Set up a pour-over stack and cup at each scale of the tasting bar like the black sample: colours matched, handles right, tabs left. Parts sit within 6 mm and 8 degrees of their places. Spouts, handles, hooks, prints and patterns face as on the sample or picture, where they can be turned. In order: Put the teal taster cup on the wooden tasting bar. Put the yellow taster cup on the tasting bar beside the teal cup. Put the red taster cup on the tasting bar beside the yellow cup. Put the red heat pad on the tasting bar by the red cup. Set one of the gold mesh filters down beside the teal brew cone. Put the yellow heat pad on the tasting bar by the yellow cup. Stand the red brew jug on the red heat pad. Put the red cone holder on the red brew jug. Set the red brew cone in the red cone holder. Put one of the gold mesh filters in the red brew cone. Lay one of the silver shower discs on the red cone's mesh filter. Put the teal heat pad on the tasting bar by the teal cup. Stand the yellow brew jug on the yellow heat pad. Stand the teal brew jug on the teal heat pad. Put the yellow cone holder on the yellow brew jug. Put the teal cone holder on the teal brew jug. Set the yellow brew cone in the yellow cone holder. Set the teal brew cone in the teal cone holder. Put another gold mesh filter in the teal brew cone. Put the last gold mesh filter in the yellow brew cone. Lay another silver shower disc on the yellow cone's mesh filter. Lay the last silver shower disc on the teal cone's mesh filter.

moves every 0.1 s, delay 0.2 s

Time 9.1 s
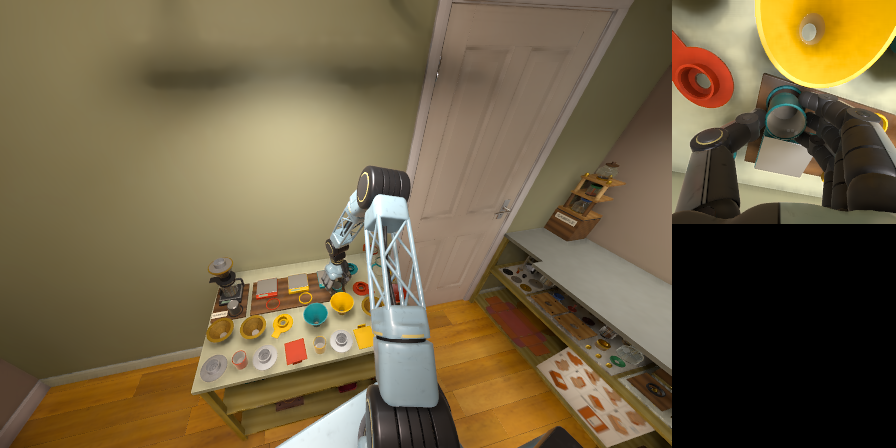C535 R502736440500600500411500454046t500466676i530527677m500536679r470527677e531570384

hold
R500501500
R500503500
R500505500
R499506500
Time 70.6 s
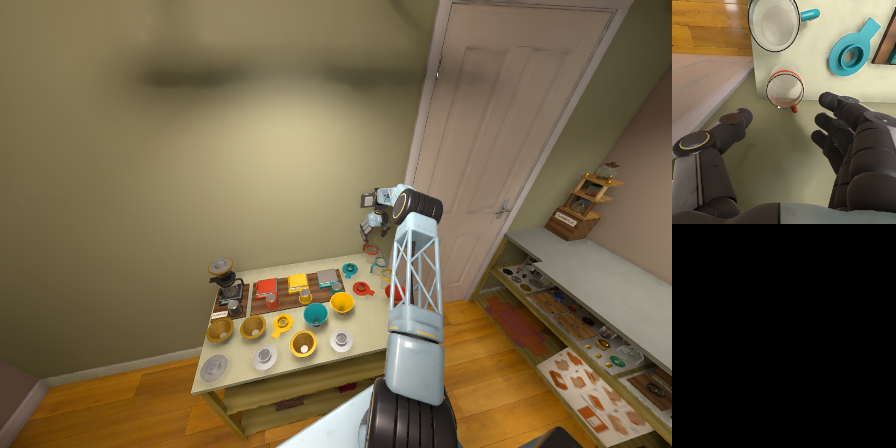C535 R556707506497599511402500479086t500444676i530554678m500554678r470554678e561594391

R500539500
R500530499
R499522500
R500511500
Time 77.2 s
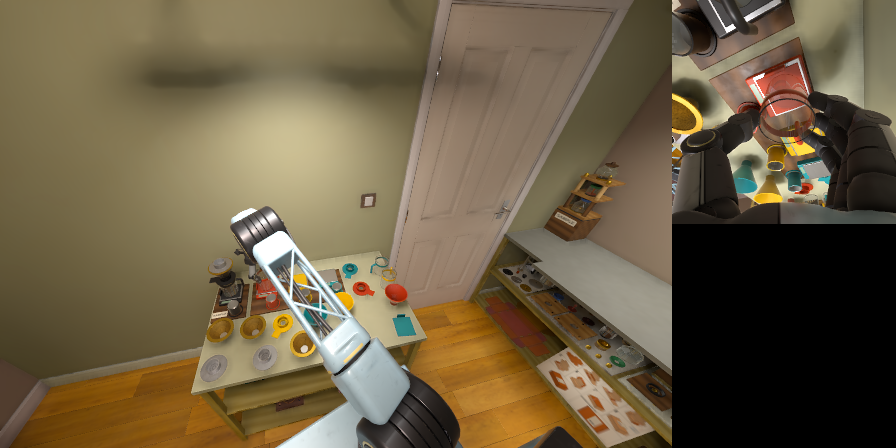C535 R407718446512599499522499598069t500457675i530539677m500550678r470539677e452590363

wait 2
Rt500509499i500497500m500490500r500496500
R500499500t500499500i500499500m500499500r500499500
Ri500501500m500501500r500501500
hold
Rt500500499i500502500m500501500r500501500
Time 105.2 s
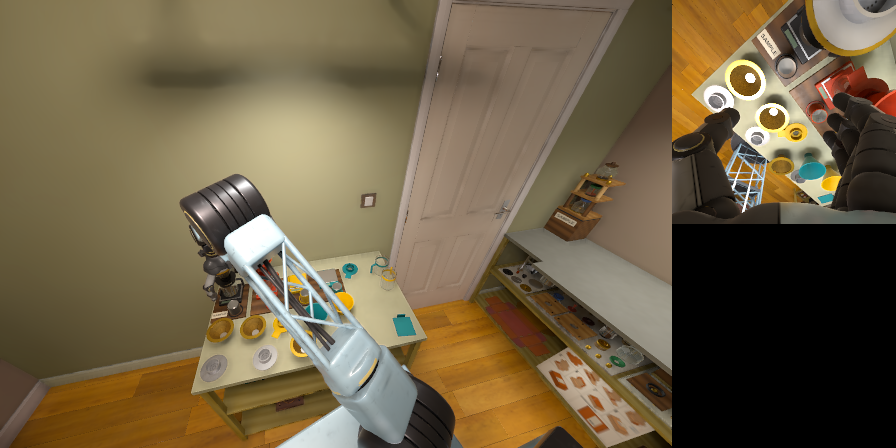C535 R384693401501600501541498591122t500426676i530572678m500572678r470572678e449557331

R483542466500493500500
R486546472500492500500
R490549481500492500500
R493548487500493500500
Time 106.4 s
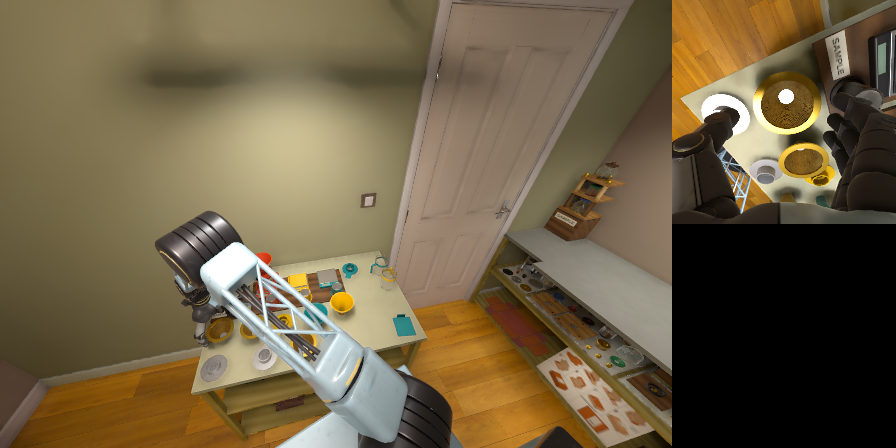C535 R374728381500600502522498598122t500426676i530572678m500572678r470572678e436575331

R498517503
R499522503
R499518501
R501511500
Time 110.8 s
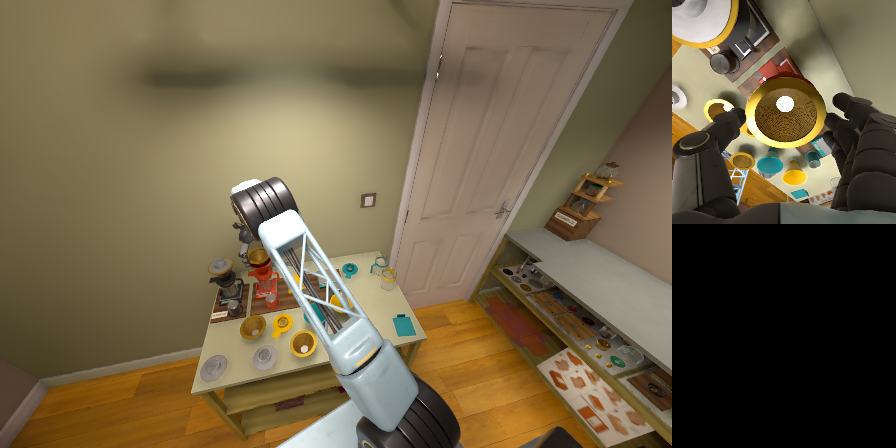C535 R407688446501600501546499589107t500436678i530572678m500567679r470572678e461568356

hold
hold
R500500500
R501501500
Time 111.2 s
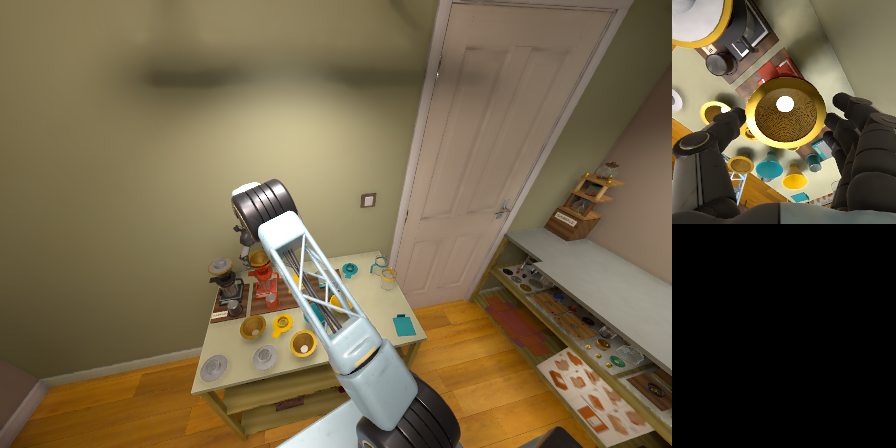C535 R407689446501600501546499589107t500436678i530572678m500567679r470572678e461569356

R502502501500500501500
R502503502
R501504501
R500505500
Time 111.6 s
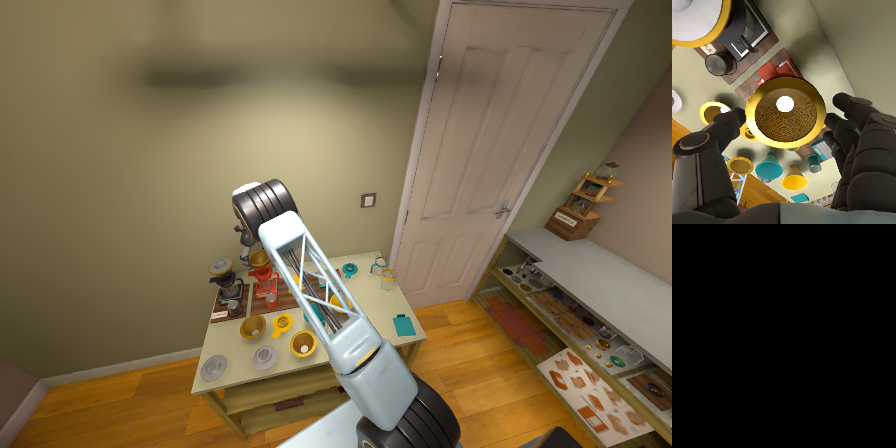C535 R407690446500600501546499589107t500436678i530572678m500567679r470572678e461569357

R500506499
R500506500
R500506500
R500505500
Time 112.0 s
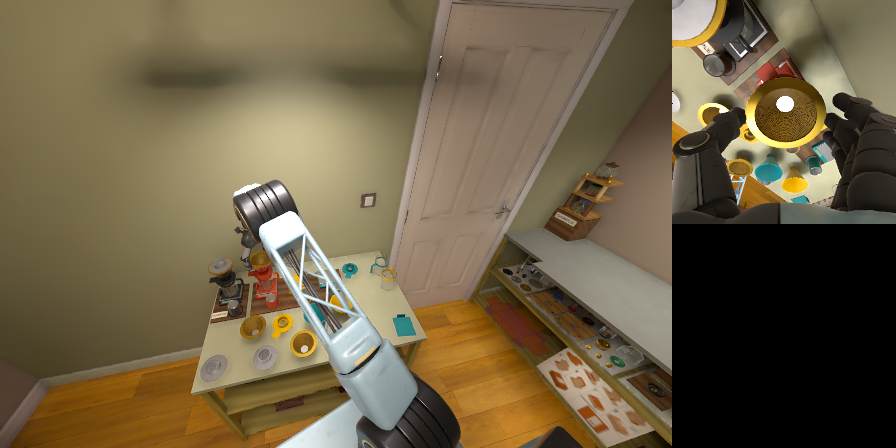C535 R407693446500600501546499589107t500436678i530572678m500567679r470572678e461570357

R501505500
hold
R500500500
R500499500
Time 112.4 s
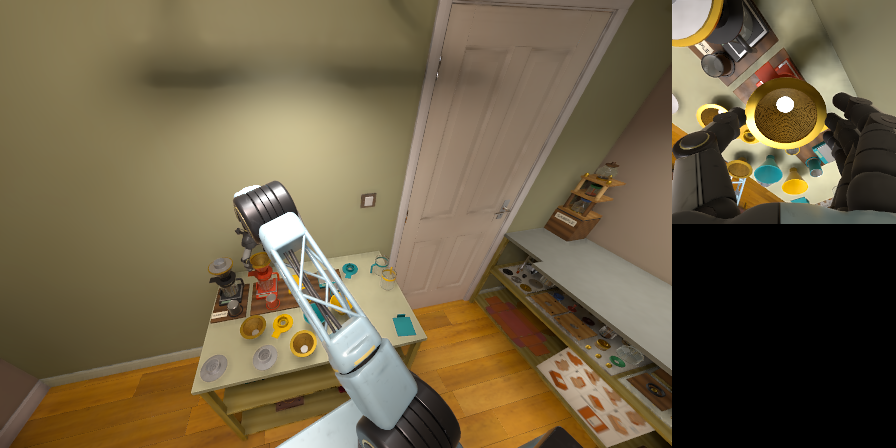C535 R407694446500600501546499589107t500436677i530572678m500567679r470572678e461571358

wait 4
Rt500505500m500493501
Rt500502500m500498500
R501499500t500499500m500501500
Ri500501500r500501500
Rt500499500i500502500r500502500
R500500500t500499500m500501500
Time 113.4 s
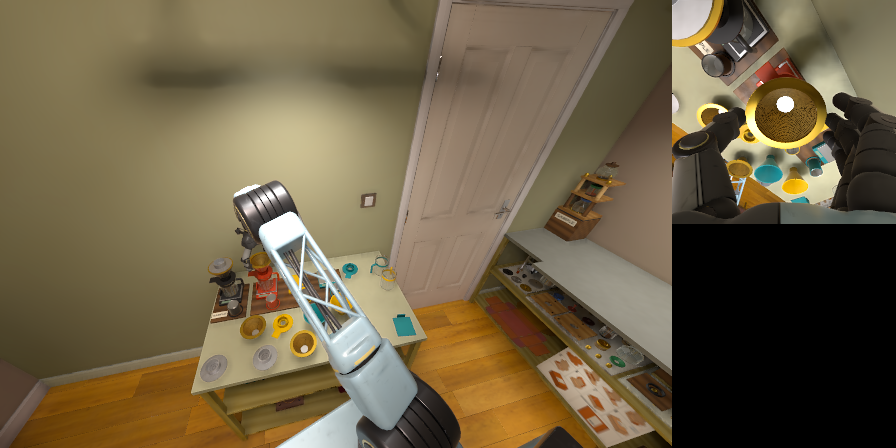C535 R407693446500600501546499589110t500435677i530572678m500568679r470572678e461570358

Rt500497500i500504500m500503500r500504500
R500499500t500496500i500502500r500502500
R500495500t500495500i500501500r500501500
R500490500t500493500i500499500m500502500r500499500
R500484500t500493499m500503499
R500482500t500494499
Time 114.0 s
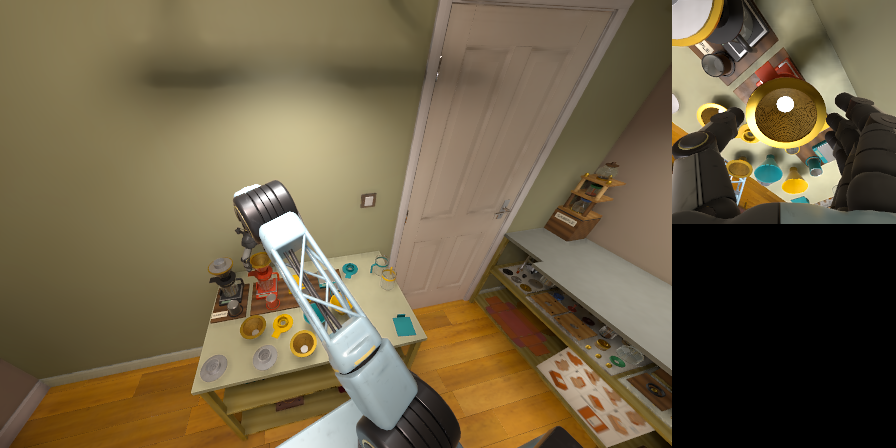C535 R407692446500600501546499589117t500431678i530575679m500571679r470576678e461569357

R500487500
Rt500497499
hold
Rm500501500
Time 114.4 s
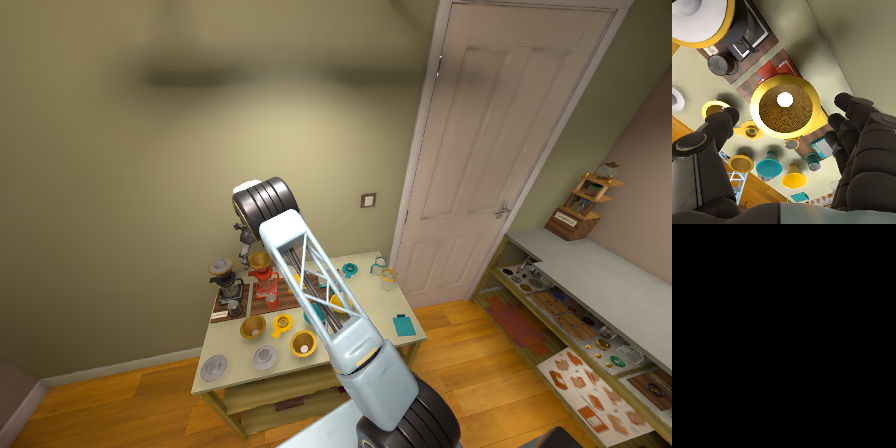C535 R407686446500600501546499589125t500425677i530575679m500574678r470575678e462567356

hold
R499494496t500504500i500498500m500497500r500497500
R497483490t500507500i500494500m500494500r500494500
R494478477t500510500i500491500m500491500r500491500
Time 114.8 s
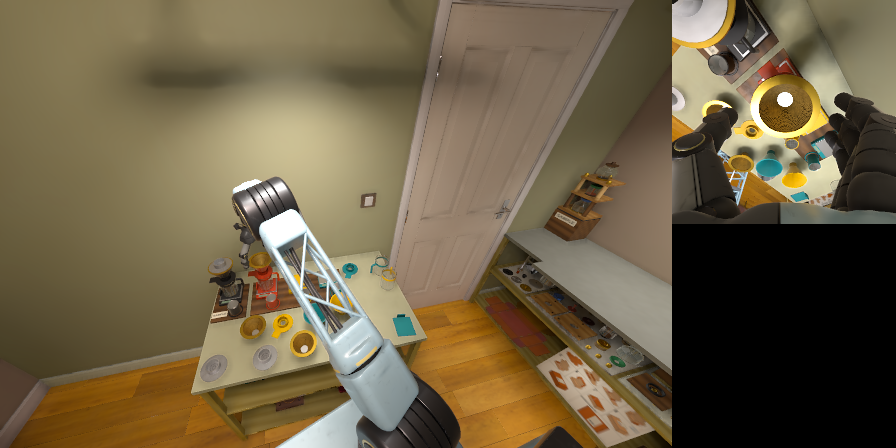C535 R407686446500600501546499589126t500424676i530574679m500574678r470574678e462567356

R489484461t500509500i500489500m500489500r500489500
R484498449t500507500i500489500m500489500r500489500
R482507445t500505500i500489500m500489500r500488500
R484512446t500505500i500489500m500489500r500489500
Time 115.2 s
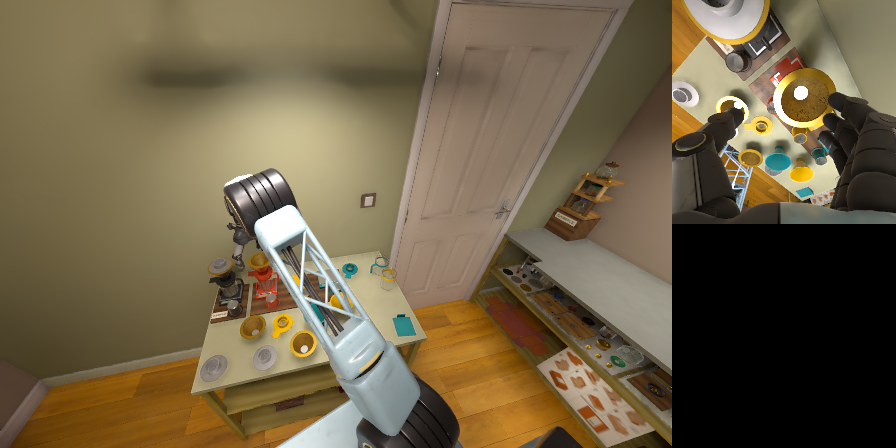C535 R403681432499600502546499589104t500434676i530563678m500562678r470562678e461558346

R485515448t500507500i500489500m500489500r500488500
R485517448t500508500i500489500m500489500r500489500
R484519448t500509500i500489500m500490500r500489500
R484519448499500500500t500509500i500495500m500495500r500495500
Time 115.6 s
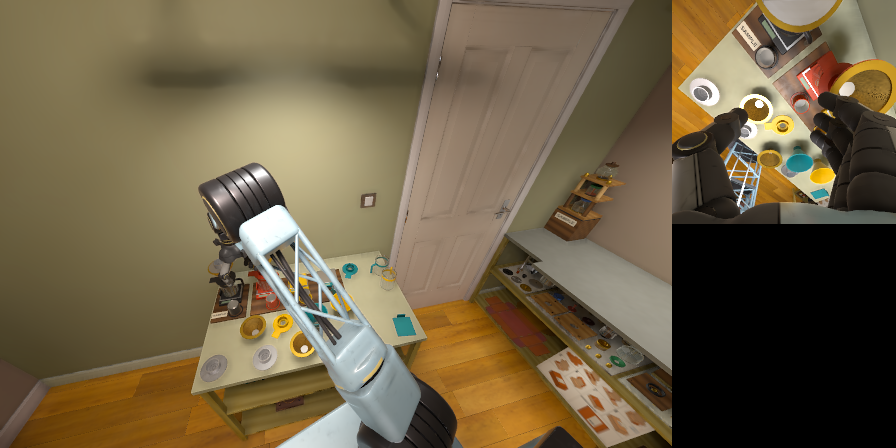C535 R397686411499600502546499589085t500440676i530549678m500549678r470549678e458552335

R484519448t500509500i500495500m500496500r500496500
R484519449t500510500
R484520449t500501500i500498500
R485521450t500504499i500496499m500496499r500496499
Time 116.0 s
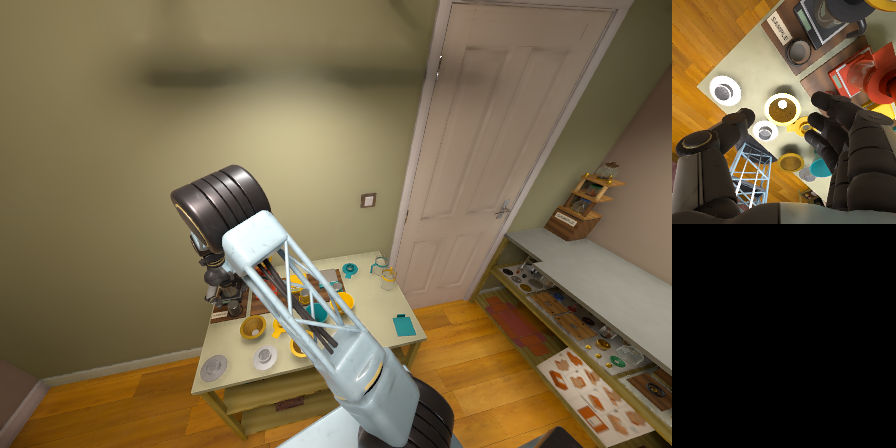C535 R390694389499600501546499589069t500450676i530542678m500543678r470542678e453550326

R485523450t500502500i500500499m500499500r500499500
R486526451499500500500t500501500i500500499
R486529453t500506499i500498500m500498500r500498500
R487534456t500501500i500501501m500501500r500501500
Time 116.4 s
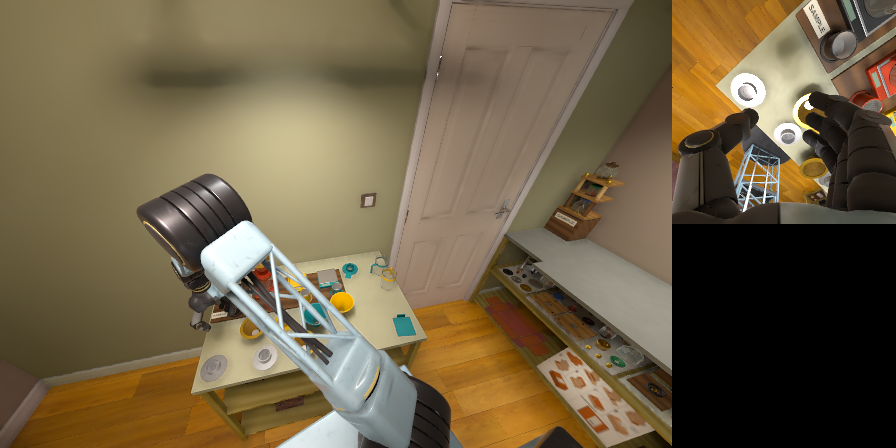C535 R384704369499600501546499589065t500453676i530541678m500541678r470541678e447551317

R488538460t500502500i500500501m500500499r500501500
R490542466t500501500i500501500m500501500
R492545474
R495542483
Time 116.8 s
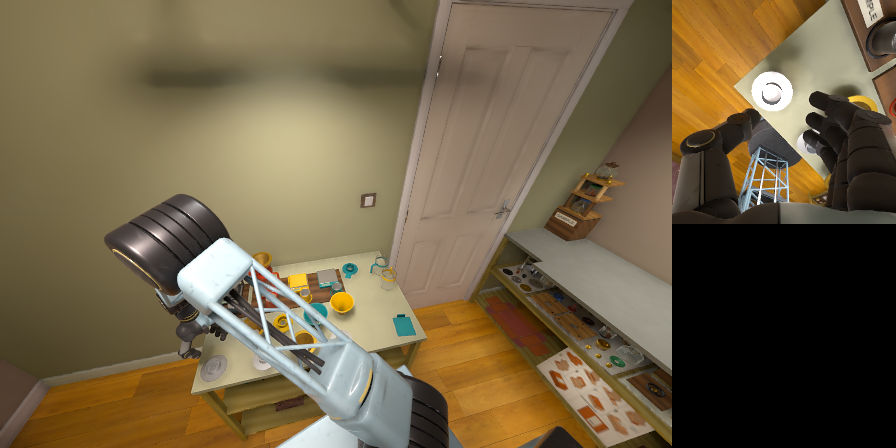C535 R379719353500600500546500589062t500455676i530541678m500541678r470541678e438559312

R497535491500500500500i500501500
R499522497
R500510499
hold
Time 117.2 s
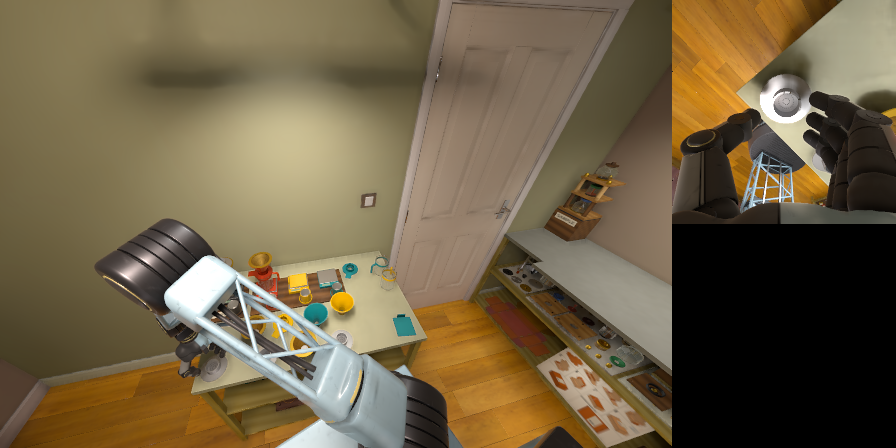C535 R378733348500600500546500589062t500456676i530541678m500541678r470541678e432568312

hold
hold
R501510502
R501520502
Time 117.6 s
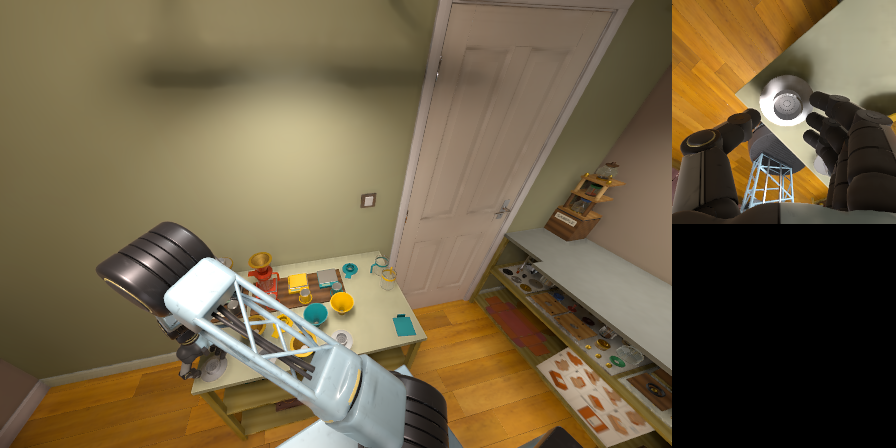C535 R378734348500600500546500589062t500456676i530541678m500541678r470541678e432568312

R501524502
R500520501
R501511500
R501505500
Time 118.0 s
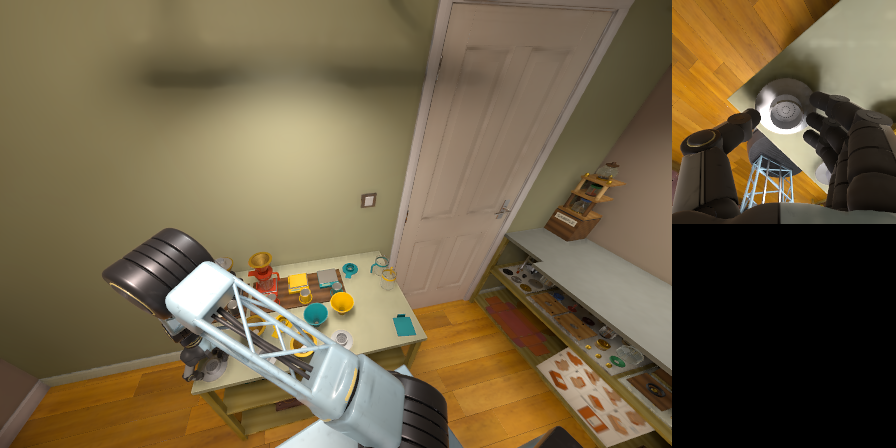C535 R378742348500600500546500589062t500456676i530541678m500541678r470541678e429574314

hold
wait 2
Rt500503500i500497500m500497500r500497500
Rt500507500i500493500m500493500r500493500
Rt500510500i500490500m500490500r500490500
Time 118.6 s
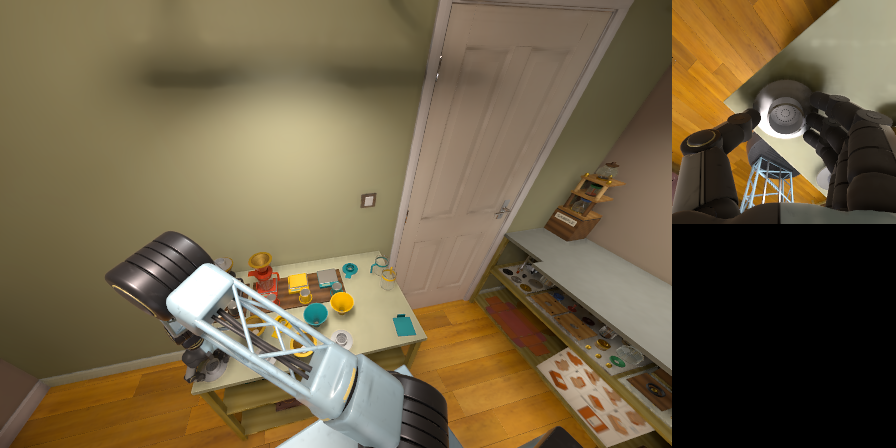C535 R378743348500600500546500589061t500456676i530541678m500541678r470541678e428575315

Rt500501500i500499500m500499500r500499500
Rt500502500i500501500m500500499r500501500
Rt500507498i500499499m500498499r500499499
Rt500517496i500491498m500490498r500491498
hold
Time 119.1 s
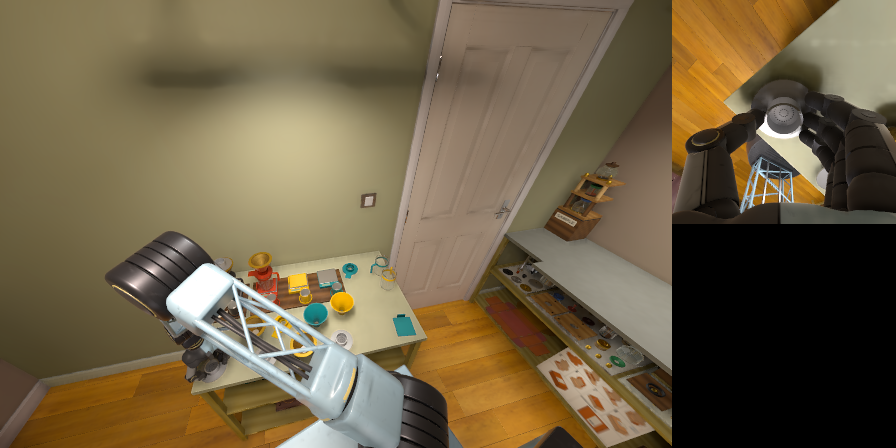C535 R378743348500600500546500589051t500462676i530536678m500536678r470536678e428575315

R500492501i500493499m500488498r500493499
R501480502i500495500m500485498r500495500
R502466507t500511498m500483497
R505455513i500497500r500497500
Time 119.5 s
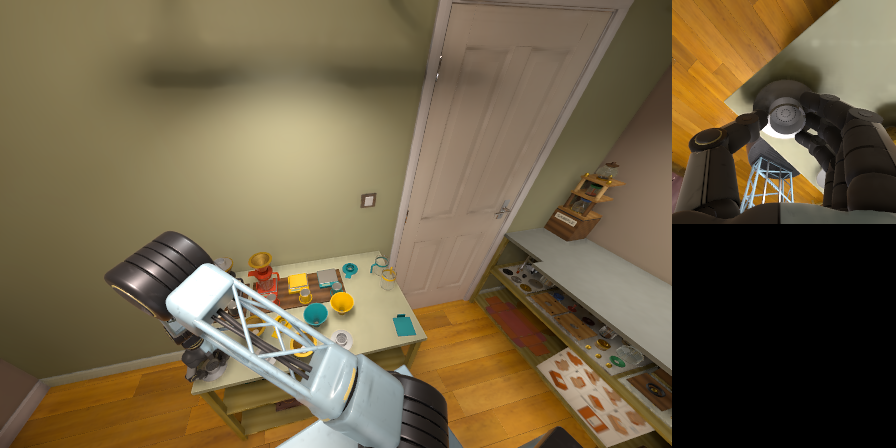C535 R378741349500600500546500589046t500468675i530527676m500538678r470527676e430573314

R507451521t500512498m500482497
R509452527
R510457533
R511461538t500509498m500485497
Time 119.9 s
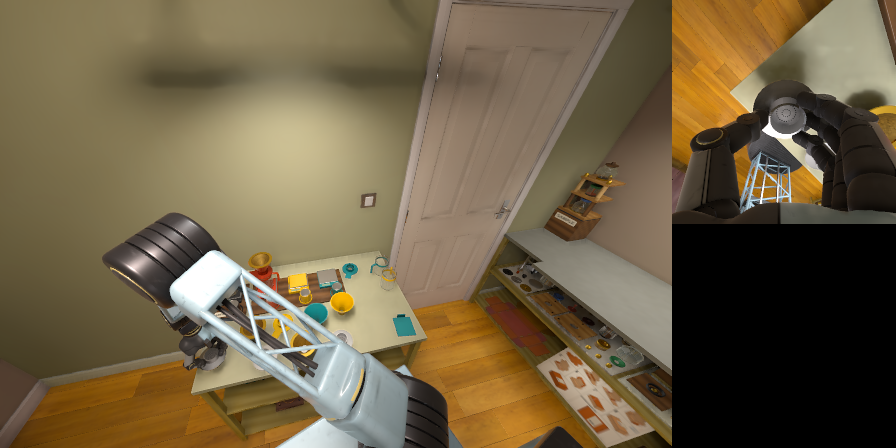C535 R380724355499600501546500589046t500469675i530524676m500538679r470524676e438560314

R513464541t500507498i500501500r500501500
R514467544t500505499i500502501m500486498r500502501
R514469545t500504499m500487498
R514472546i500502501r500502501
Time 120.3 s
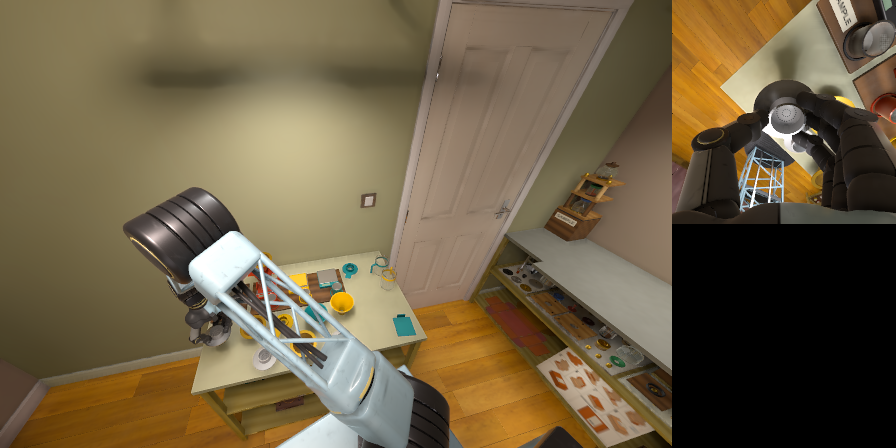C535 R385708370500600500546500589046t500468676i530524676m500538679r470524676e446554320

R514473547
R515475548t500505499
R515475548i500501500m500489497r500501500
R514475548
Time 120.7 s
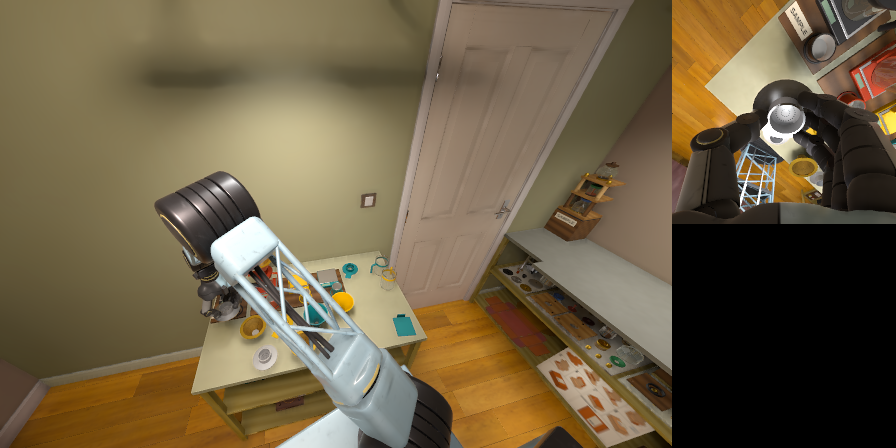C535 R390697389500600500546500589047t500467676i530526677m500537679r470526677e453552328

R514475547
R515476548m500487498
R515477548t500508498i500499500m500487497r500499500
R515478549t500509498m500486497
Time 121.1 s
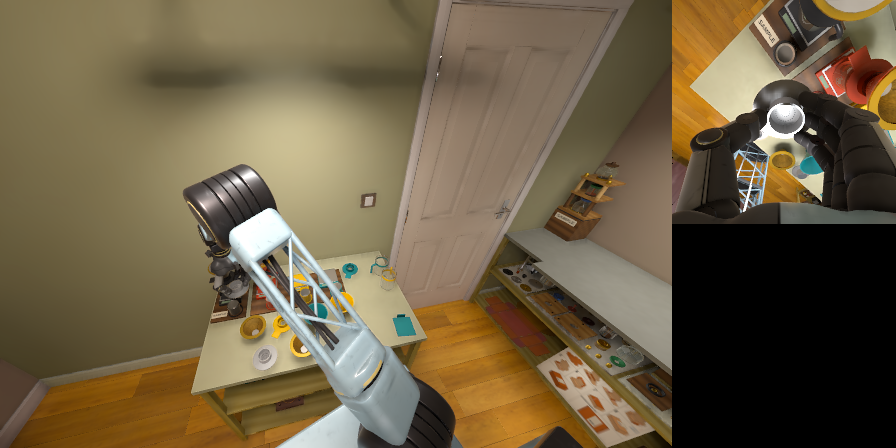C535 R396687408500600500546500589047t500466676i530527677m500537679r470526677e458552336

R515480549
R515484551t500508498m500488498
R515493550
R514505547t500507499m500489498
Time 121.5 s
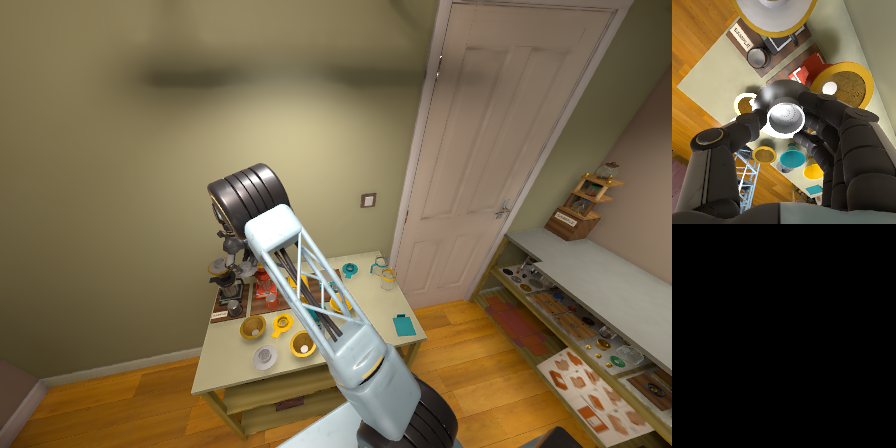C535 R402678428500600500546500589047t500466676i530526677m500536679r470526677e462557345

R511516535i500501500r500501500
R506521520t500506499
R502518507
R500509501t500505499
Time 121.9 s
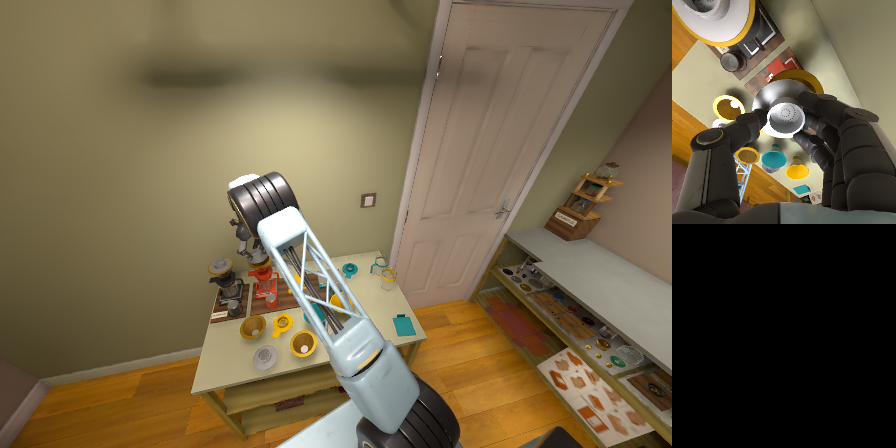C535 R407681445500600500546500589047t500466676i530526677m500537679r470526677e462566355

Ri500501500m500489498
hold
hold
R500500500
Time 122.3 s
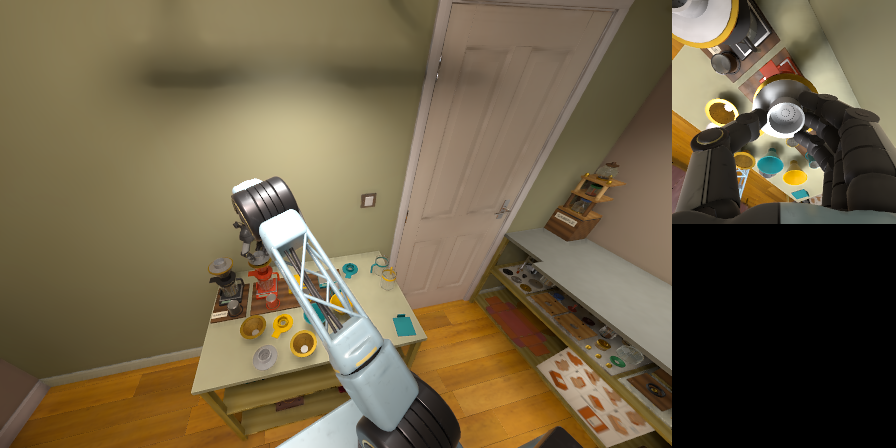C535 R407685446500600500546500589047t500466676i530527677m500537679r470526677e462567356

R501501501
R501502501
R500503500
R500505500
R500506500
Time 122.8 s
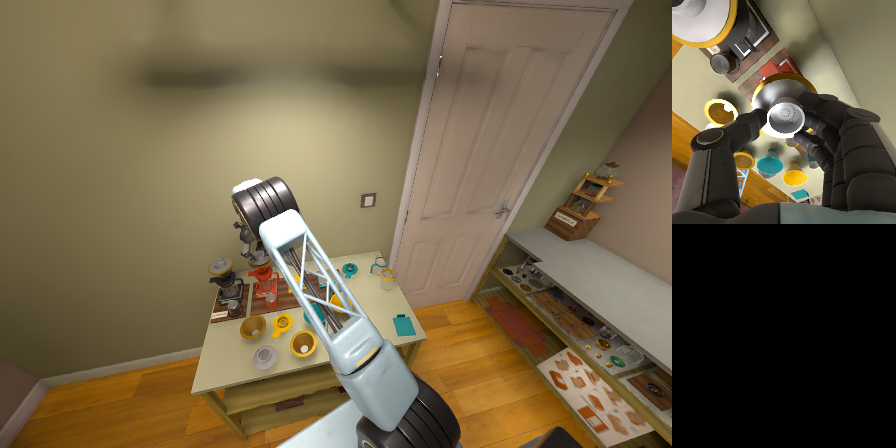C535 R407685446500600500546500589047t500466676i530528677m500537679r470526677e462567356

R501506500
R500505500
R500505499
R500506500
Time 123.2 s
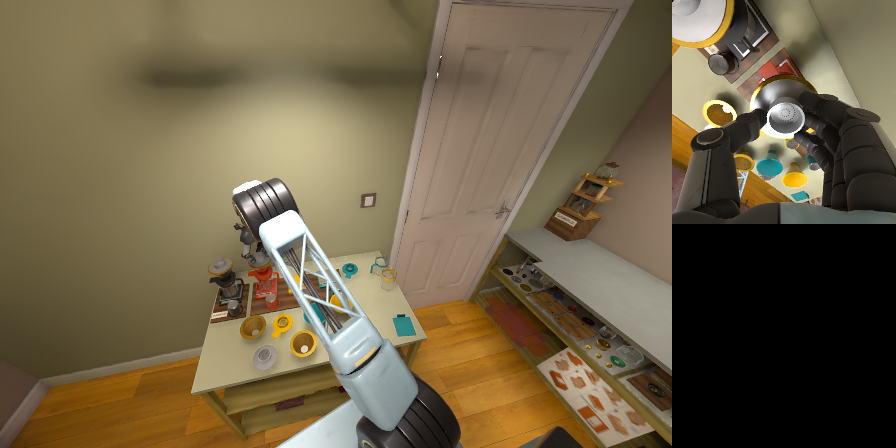C535 R407688446500600500546500589047t500466676i530528677m500537679r470526677e462569357

R500499500
R500499500t500506498i500499500m500489498
hold
Rm500488497
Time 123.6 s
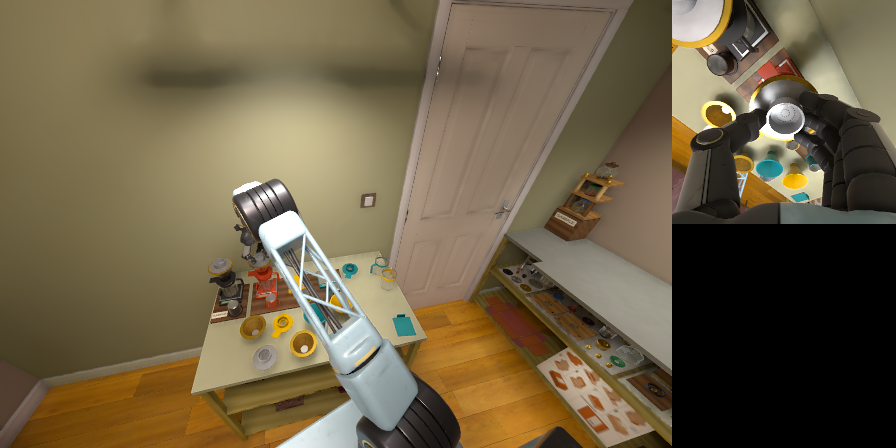C535 R407688446500600500546500589047t500466677i530528677m500536679r470526677e461569357

Rm500489498
hold
Rt500506499m500492498
Rt500502500m500497500
R501499500t500499500m500501500
Ri500501500r500501500
Rt500499500i500502500r500502500
Rt500499500m500501500r500502500
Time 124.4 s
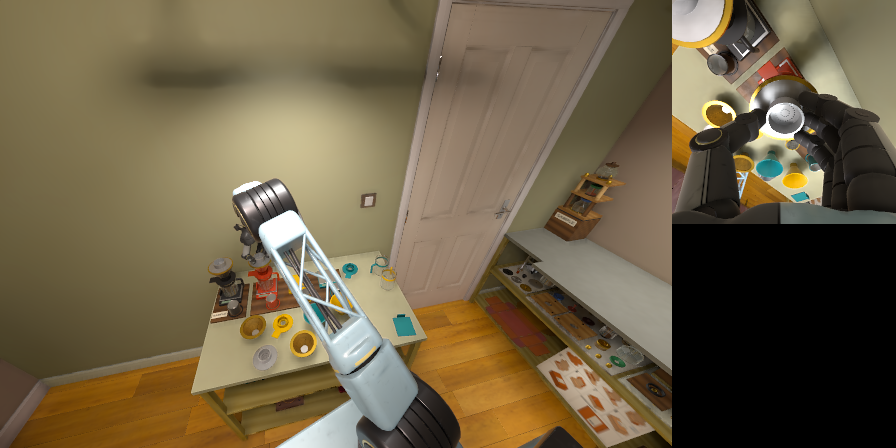C535 R407688446500600500546500589049t500464676i530527677m500537679r470526677e462569357

R500499500t500497500i500504500m500503500r500503500
R500495500t500493499i500508500m500506499r500508500
R500489500t500492499i500512500m500507499r500512500
R500483500t500495499m500504499r500511500
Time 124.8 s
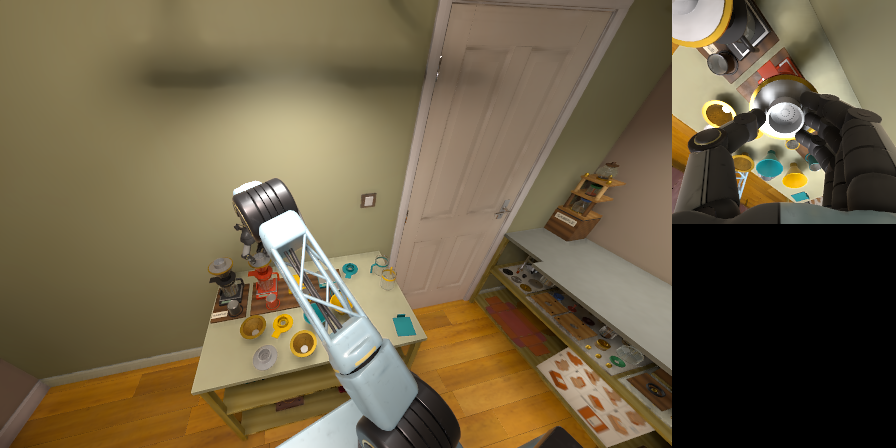C535 R407688446500600500546500589055t500461676i530531677m500540679r470531678e462568357

R500480499t500498500m500501500
R500485500m500498500
hold
R500499500
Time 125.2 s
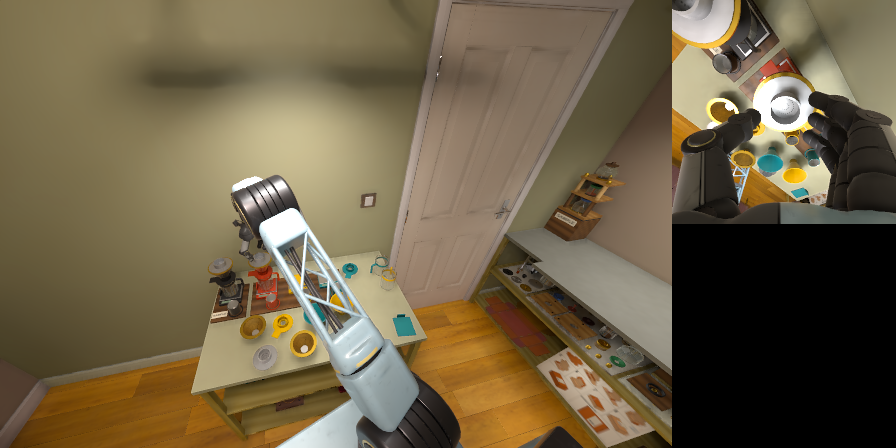C535 R407681446500600500546500589064t500456676i530541678m500543678r470541678e463565355

Ri500501501m500499500
hold
R506498499t500503500i500497500m500497500r500498500
R516495497500499500500t500507500i500493500m500494500r500494501
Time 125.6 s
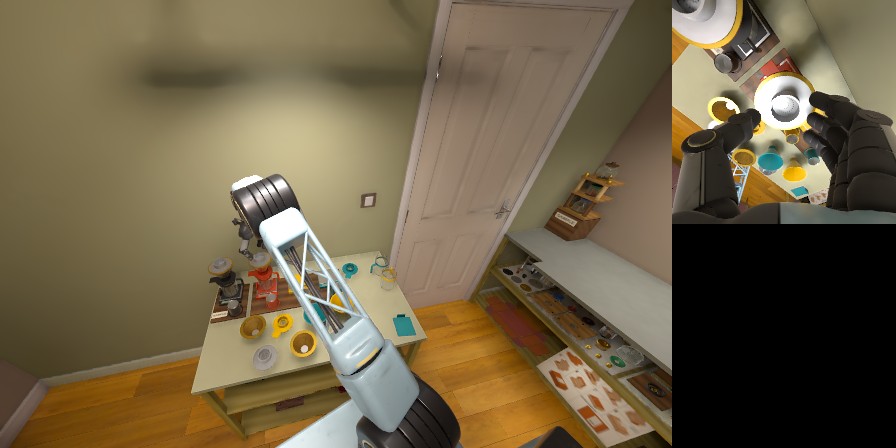C535 R407680446500600500546500589062t500456676i530542678m500542678r470541678e463565355

R531495493500497500500t500510500i500490500m500491500r500491501
R544501489500496500500t500511500i500489500m500489500r500489500
R552509488500495500500t500512500i500489500m500488500r500488500
R555513488500495500500t500512500i500489500m500488500r500488500
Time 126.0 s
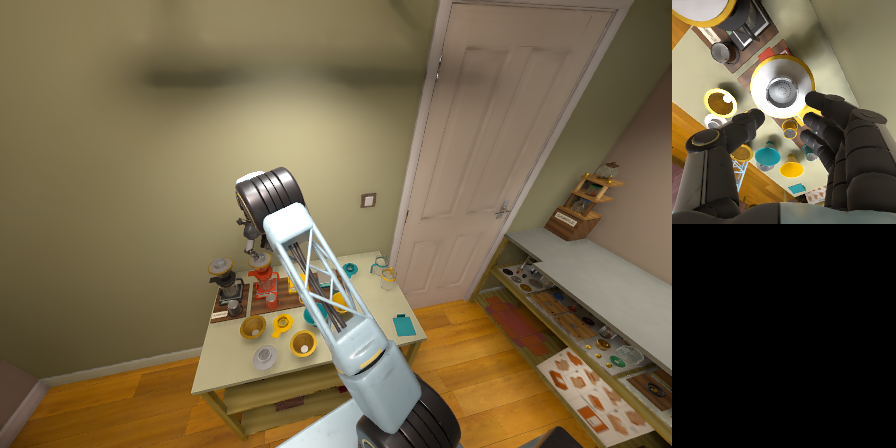C535 R418680444500600500543500590046t500465676i530532678m500534678r470533678e468558353

R555515488500495500500t500501500i500499500m500499500r500499500
R554516487499495500500t500506498i500496499m500497499r500497499
R554518487499495500500t500502500i500497500m500497500r500497500
R554518488500495499500t500505500i500495500m500495500r500495500
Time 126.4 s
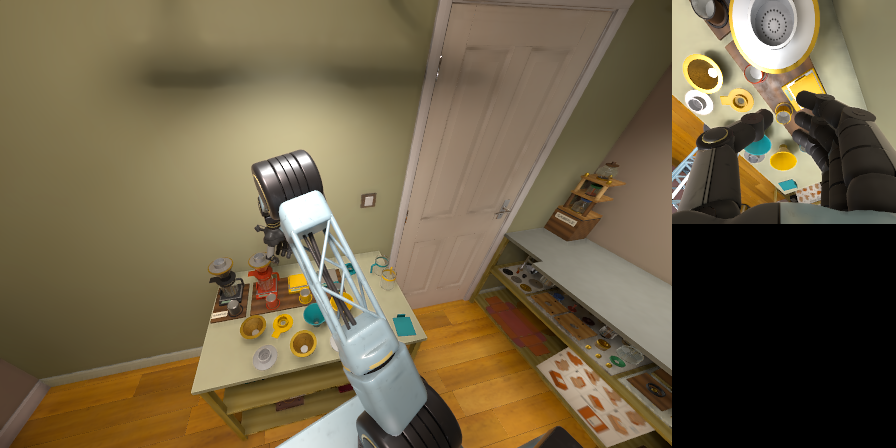C535 R440686439499600500536500593030t500473676i530525678m500526678r470525678e479549352

R554518488500495499500m500496500r500496500
R553517488500495500500t500503499
R553518488500496500500t500509497i500495499m500495499r500495499
R554518488500496500500t500499500i500500501m500501500r500501500
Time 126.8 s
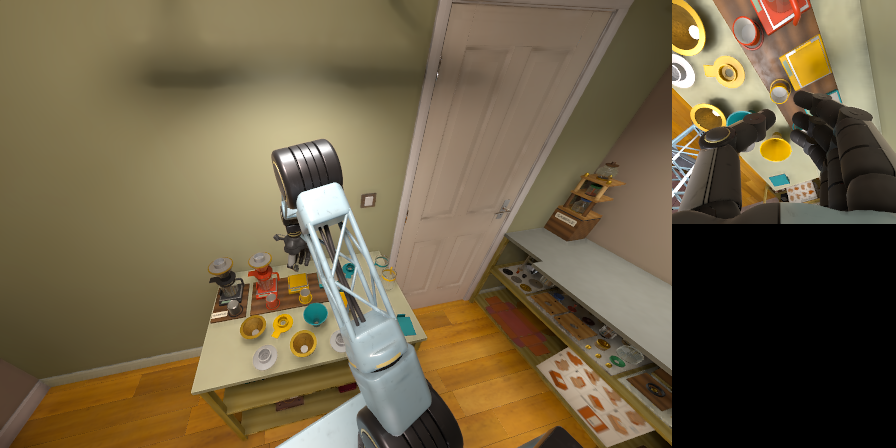C535 R462693434499600500529500596021t500477676i530520678m500521678r470521678e489545353

R553518487500495499500t500504499i500498499m500498499r500498499
R553518488499495499500t500498502i500501501m500500501r500501501
R553518488499495500500i500501500
R554518488500495500500t500498501
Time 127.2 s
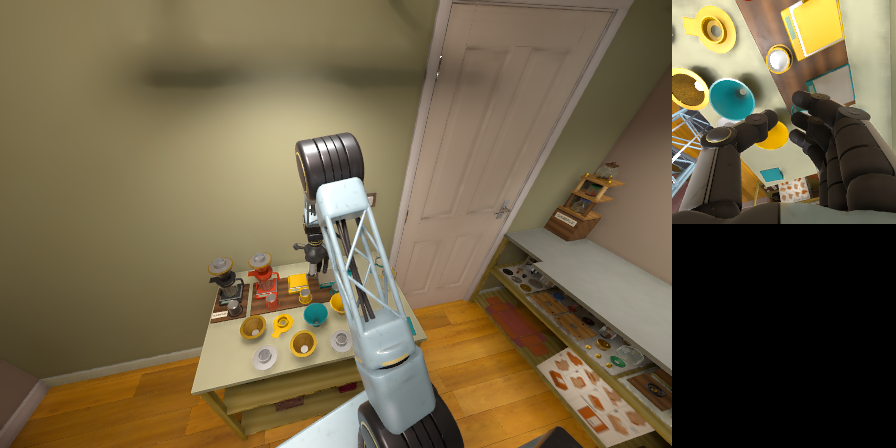C535 R484700428500600500523500597016t500480675i530518678m500519677r470519677e499542355

R554518488500495500500
R553518488500495499500
R553519488500495499500
R554518487500495500500
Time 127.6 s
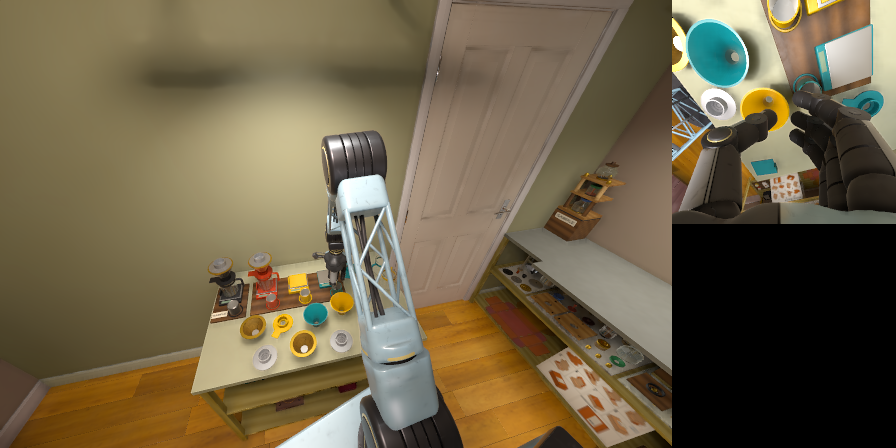C535 R505708424499600500516500599017t500479676i530520678m500519678r470520679e512542359

R554518487500496500500
R554518487500496500500
R553519488500495500500
R553518488500495500500
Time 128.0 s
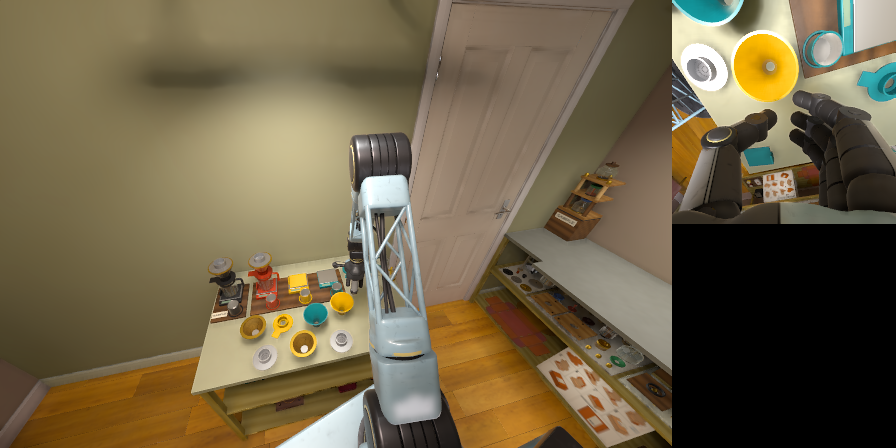C535 R527715419499600500509500600017t500478676i530520678m500519678r470520679e526544363

R554518488500495499500
R553518487500495499500
R553519487500495500500
R553519488500495500500
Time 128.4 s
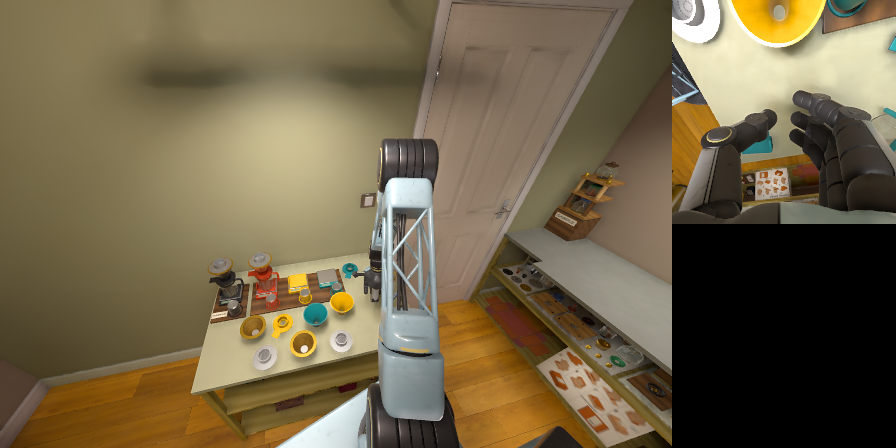C535 R549723414500600500502500600017t500478676i530520678m500519678r470520679e542548367

R553521488500495500500
R549521489500496499500
R542520490500496499500
R531518492500497500500
